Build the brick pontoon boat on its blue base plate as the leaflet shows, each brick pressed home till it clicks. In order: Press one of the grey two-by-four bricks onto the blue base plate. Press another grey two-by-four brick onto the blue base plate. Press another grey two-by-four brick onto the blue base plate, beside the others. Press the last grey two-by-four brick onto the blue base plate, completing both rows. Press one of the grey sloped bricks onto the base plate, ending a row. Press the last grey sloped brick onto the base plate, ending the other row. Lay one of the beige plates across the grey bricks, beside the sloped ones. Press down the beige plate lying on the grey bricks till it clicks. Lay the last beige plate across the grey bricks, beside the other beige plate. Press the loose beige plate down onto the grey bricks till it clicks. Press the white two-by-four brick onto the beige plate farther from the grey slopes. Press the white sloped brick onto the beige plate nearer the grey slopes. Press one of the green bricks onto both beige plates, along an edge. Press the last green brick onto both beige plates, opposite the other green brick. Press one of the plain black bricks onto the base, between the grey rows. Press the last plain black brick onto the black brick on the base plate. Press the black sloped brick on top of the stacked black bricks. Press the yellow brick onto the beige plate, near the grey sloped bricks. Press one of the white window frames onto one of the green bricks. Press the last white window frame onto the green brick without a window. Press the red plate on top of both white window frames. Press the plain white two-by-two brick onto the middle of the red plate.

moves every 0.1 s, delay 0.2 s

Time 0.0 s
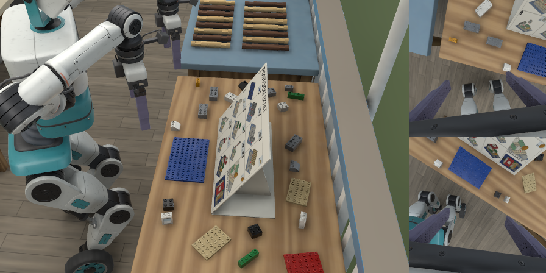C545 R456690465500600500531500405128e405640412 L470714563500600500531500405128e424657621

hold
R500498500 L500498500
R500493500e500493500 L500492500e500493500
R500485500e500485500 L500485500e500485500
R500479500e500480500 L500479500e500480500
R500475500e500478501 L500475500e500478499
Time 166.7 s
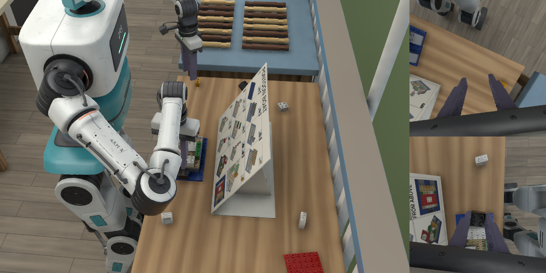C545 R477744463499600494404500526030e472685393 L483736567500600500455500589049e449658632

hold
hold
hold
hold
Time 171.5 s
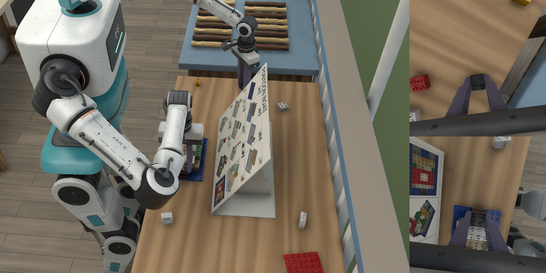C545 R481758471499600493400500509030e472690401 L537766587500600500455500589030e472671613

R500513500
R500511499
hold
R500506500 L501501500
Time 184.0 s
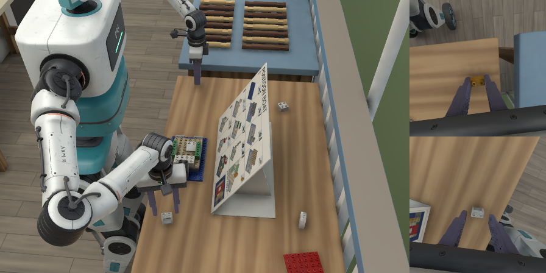C545 R471754428500600500401500487050e434668365 L491761590500600500504500600030e439660634

L497486451500473501500e533503488
L496490450499473501500e537504483
L495493449499473500500
R500500500 L495494449500472500500
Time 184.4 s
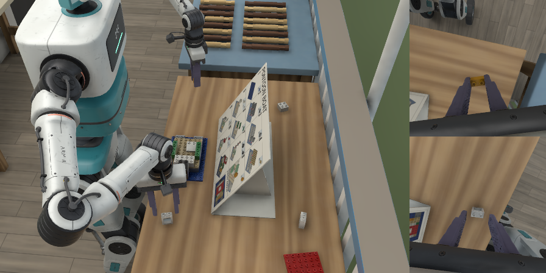C545 R471754428500600500401500487050e434668365 L490751572500600501469500595030e449660631

L496495449500472500500
L496497449499472500500
L496498449499472500500
L496499449499472500500e534512459
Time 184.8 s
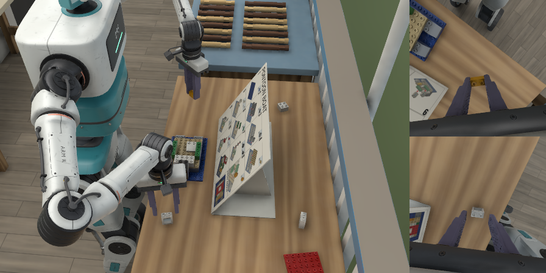C545 R471754428500600500401500487050e434668365 L488748550500600501433500575030e467664619

L496500449499473500500
L496501449500473500500
L496503453500475500500
L496504459499479500500
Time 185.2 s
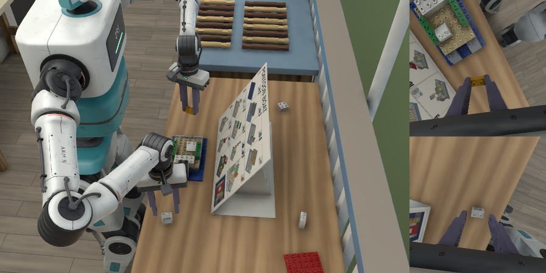C545 R471754428500600500401500487050e434668365 L486748527500600500409500541030e482670601

L497505468499486500500
L498505477499493500500
L499503488
L500501496
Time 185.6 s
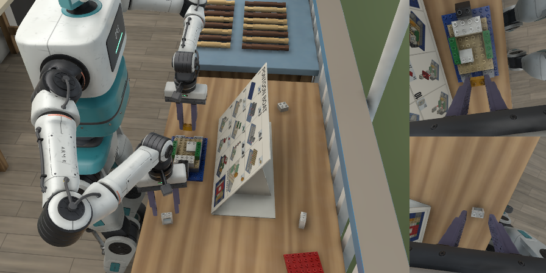C545 R471754428500600500401500487050e434668365 L484750509500600501401500511030e489677583

hold
hold
R500514500 L501511501
R500527500 L501521501
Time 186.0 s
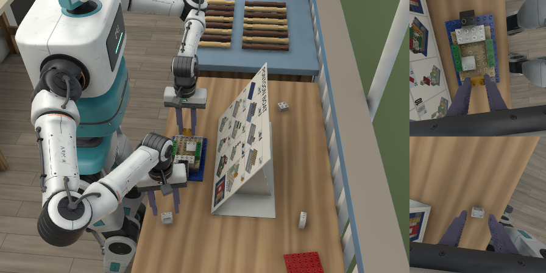C545 R471754428500600500401500487050e434668365 L484751505500600500400500509030e489678580

R500525500 L500518501
R500516500 L500510500500500499500
R500508500 L500508500
R500504500 L500508500
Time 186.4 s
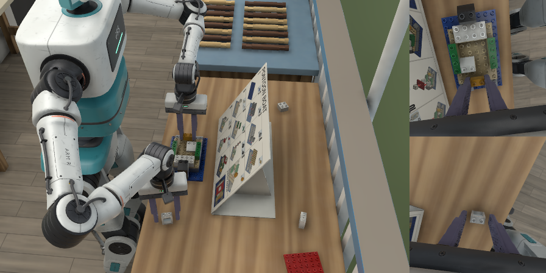C545 R471763428500600500401500487050e435671366 L484757506500600500400500509030e488681580

R500502500 L500506500
hold
hold
R500500500500500500460
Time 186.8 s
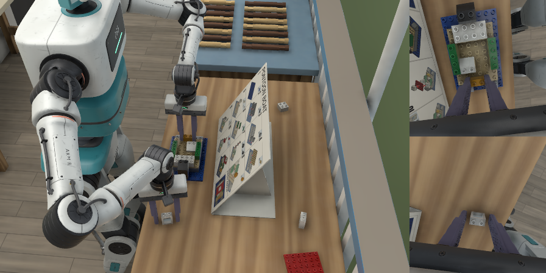C545 R471765428500600500401500487050e436672367 L484758506500600500400500509030e488682580

R500500500500500500460
R500500500500500500460
hold
R501500500500500500460
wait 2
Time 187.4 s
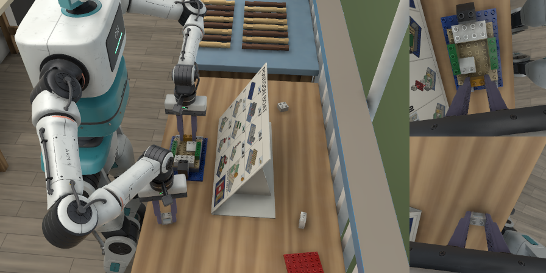C545 R471765428500600500401500487031e436672367 L484758506500600500400500509030e488682580

L500504500
L500501500
hold
hold
L500501500500500500510
L500501500500500500509
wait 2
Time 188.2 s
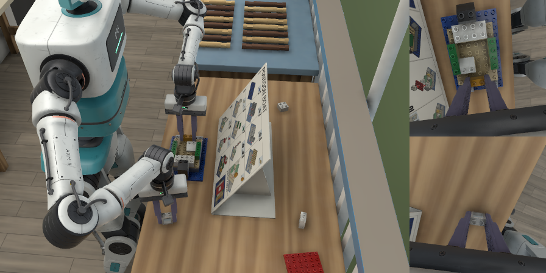C545 R471765428501600500401501487031e436673367 L484758506500600500400500509030e488682580

hold
hold
R500499500 L500498500
R500494500 L500488500
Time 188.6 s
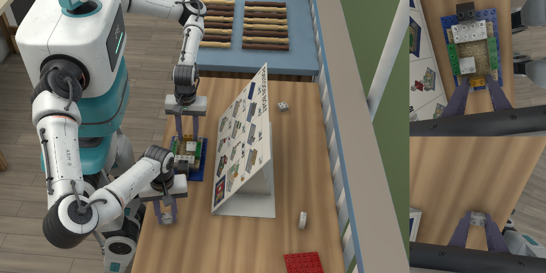C545 R471765428500600500401500487031e436673367 L484758506500600500400500509040e488682580

R500488502500499500500 L500477502500499500503e504486503
R500478509500492501500 L503473514500497500500
R501471518500484500500 L506475527500495500508
R501473531500476500500 L508483539500493501500
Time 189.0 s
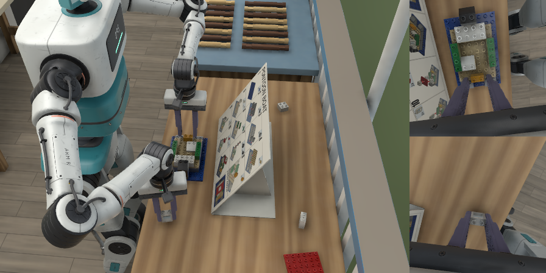C545 R471761429500600500401500485031e435671366 L484752507500600500400500508039e489679581

R501478541500471501500 L510489548500491501500
R501484546499469501500e549516527 L511494551500490500500
R501489548500469500500e550514534 L511497551501490500500
R501493549500469500500 L511500551501491500500
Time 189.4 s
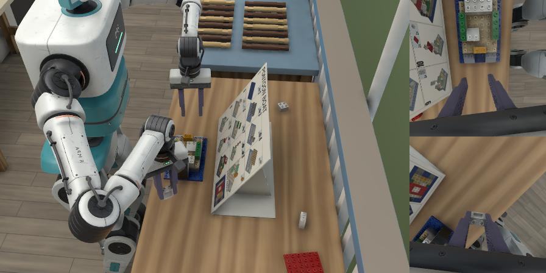C545 R472749444500600500414500449031e446674371 L488744525500600499400500495047e483673598

R502495549501468500500 L511501552500491500503
R501497550501468500500 L511503552500490500500
R501499549501470500500 L511505551501490500500
R501502545500472500500 L510508547501491500500e471491521
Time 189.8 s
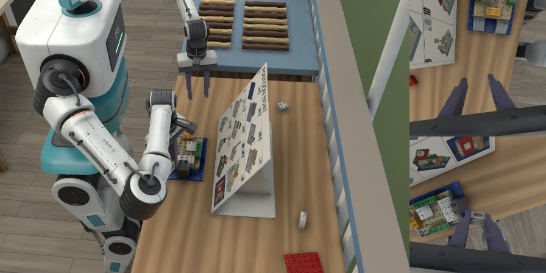C545 R472746465500600500449500414031e467680388 L493744548500600499402500481047e469668617

R501504540500476500500 L508509541501492500500e476491516
R501505531501484499500 L507510531500495500500
R501506521501491499500 L505510521500497500500
R500504511501496500500 L502506511
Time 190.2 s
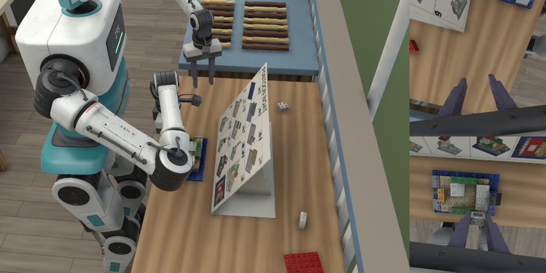C545 R472748485499600499486499401031e480683409 L497748568500600500405500468050e456664627

hold
L500500500
hold
hold
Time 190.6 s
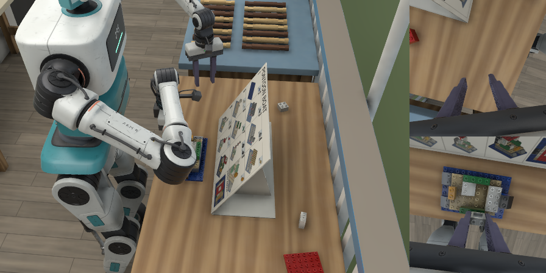C545 R473749489500600500492500400031e482684414 L498750572500600500406500466050e452664629

hold
R501502499
R501505499
R501506500
R500506500
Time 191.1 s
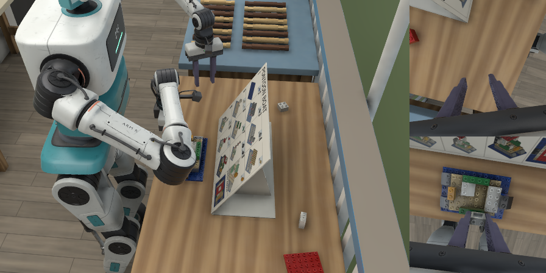C545 R473749488500600500492500400031e482684414 L498750572500600500406500467050e452664629

R500507500
R500508500
R500506500
hold
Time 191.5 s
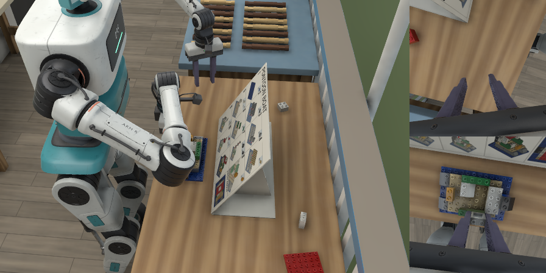C545 R473752488500600500492500400031e482685414 L498750572500600500406500467050e452664629

R500503500
R500501500
hold
R500500500
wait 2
R500500500500500500510
R500500500500500500508
hold
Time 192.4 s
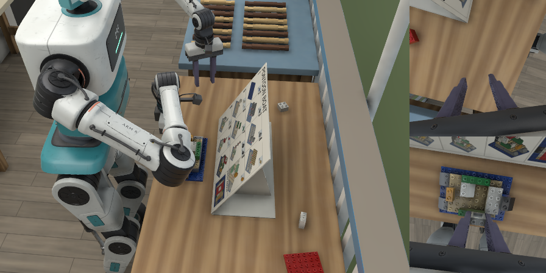C545 R473752488500600500492500400031e482685414 L498750572500600500406500467050e452664629

hold
R500495500
R500487500
R500480500
